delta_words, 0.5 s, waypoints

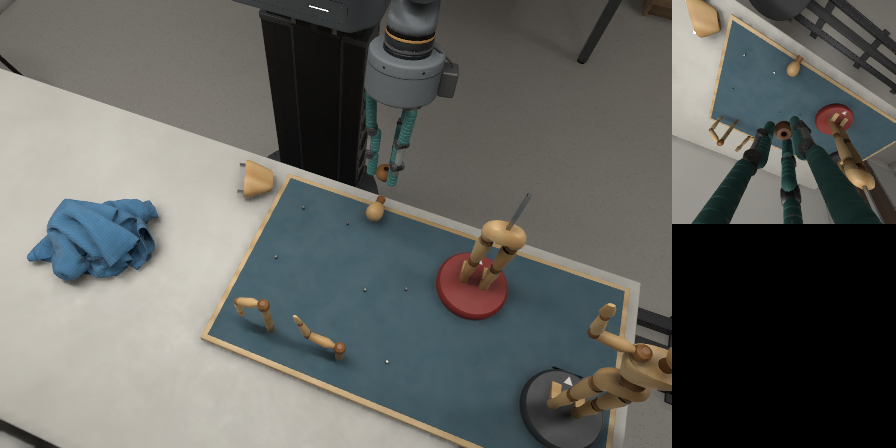R 87 647 464, -6 96 -27, 63 24 74, 28. Base. Camera 891, 1 87 49, 100 -1 0

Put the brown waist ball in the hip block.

R right 134 up 130 near 80 tipaway 4 ccw 13 tipright 5 close 28
